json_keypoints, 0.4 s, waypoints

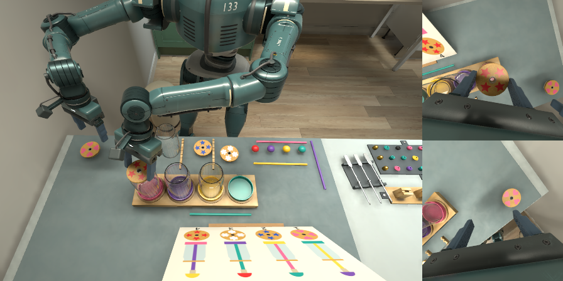R 483 -291 164, 17 -4 -98, -26 -97 0, 86. L 576 -84 186, 33 -10 -94, -28 -96 0, 68. Base. Camera 770 156 726, -52 -11 -84, -24 97 2
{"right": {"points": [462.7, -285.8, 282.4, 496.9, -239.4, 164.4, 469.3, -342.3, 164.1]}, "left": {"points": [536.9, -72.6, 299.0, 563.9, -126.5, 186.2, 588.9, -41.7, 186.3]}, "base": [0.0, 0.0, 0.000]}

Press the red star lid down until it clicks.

{"right": {"points": [463.0, -285.7, 282.4, 496.5, -238.8, 164.5, 469.7, -341.8, 163.9]}, "left": {"points": [536.7, -72.7, 299.4, 561.7, -133.8, 186.7, 591.0, -34.6, 186.8]}}
